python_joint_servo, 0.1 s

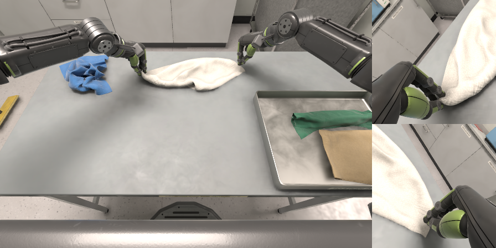R joints 79 38 -83 66 87 -47 -8, 655 -214 868, 3 2 -100, 84 54 4, 0, tips 16 48 123, 25 48 125, 6 47 124, -10 43 56, -22 41 51. L joints 88 40 -100 85 70 -44 32, 611 166 867, 2 -2 -100, -92 38 -3, 0, tips 15 -35 126, 27 -49 125, 6 -50 127, -10 -43 56, -22 -41 51. Torso joints 371. Base. Head 0 58. Camera 93 0 1325, 53 0 -85, 0 -100 0
right.servo_j([1.381, 0.671, -1.454, 1.145, 1.516, -0.828, -0.132])
right.gripper.move(0.000)
right.move_thumb(0.016, 0.048, 0.123)
right.move_index(0.025, 0.048, 0.125)
right.move_middle(0.006, 0.047, 0.124)
right.move_ring(-0.010, 0.043, 0.056)
right.move_little(-0.022, 0.041, 0.051)
left.servo_j([1.536, 0.706, -1.740, 1.480, 1.223, -0.765, 0.556])
left.gripper.move(0.000)
left.move_thumb(0.015, -0.035, 0.126)
left.move_index(0.027, -0.049, 0.125)
left.move_middle(0.006, -0.050, 0.127)
left.move_ring(-0.010, -0.043, 0.056)
left.move_little(-0.022, -0.041, 0.051)
torso.move(0.371)
base.move(0.000, 0.000, 0.000)
head.move(0.000, 1.013)

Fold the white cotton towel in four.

right.servo_j([1.391, 0.673, -1.449, 1.148, 1.518, -0.842, -0.129])
right.move_thumb(0.015, 0.050, 0.122)
right.move_index(0.023, 0.047, 0.124)
right.move_middle(0.006, 0.047, 0.123)
right.move_ring(-0.010, 0.041, 0.062)
right.move_little(-0.021, 0.040, 0.056)
left.servo_j([1.546, 0.708, -1.733, 1.484, 1.234, -0.779, 0.550])
left.move_thumb(0.019, -0.069, 0.111)
left.move_index(0.020, -0.035, 0.119)
left.move_middle(0.005, -0.033, 0.117)
left.move_ring(-0.010, -0.044, 0.055)
